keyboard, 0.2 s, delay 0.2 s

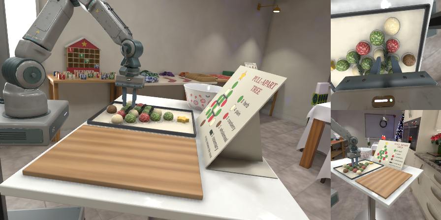R -129 241 866, 0 100 -1, -100 0 8, 28. Base. Camera 303, 3 28 96, 99 -10 0

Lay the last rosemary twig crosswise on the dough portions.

> a6 r28 s32 z45
